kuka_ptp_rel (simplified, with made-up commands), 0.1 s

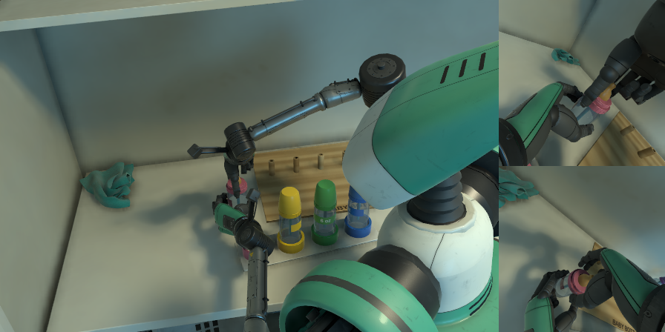R joints 112 30 -116 90 66 -80 107, 595 -161 123, 0 0 -100, 74 -67 0, 60, tips 15 9 124, 24 83 126, 7 84 125, -10 40 62, -22 40 56. L joints 36 3 -53 80 -24 -33 129, 591 -163 67, 40 -86 -33, -91 -42 0, 45, tips 17 -17 124, 25 -76 125, 7 -77 125, -10 -43 56, -22 -42 51. Torso joints 256. Base. Camera -126 545 883, 56 -60 -57, -76 -65 -6

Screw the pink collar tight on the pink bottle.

R: PTP_REL {A1 0.14, A2 3.59, A3 0.15, A4 2.47, A5 -1.38, A6 6.00, A7 -8.94}
R: GRIP(59.2)
R: SET_ring({ring_x 0.1, ring_y -0.1, ring_z 1.0})
R: SET_little({little_x 0.1, little_y -0.1, little_z 1.3})
L: GRIP(30.2)
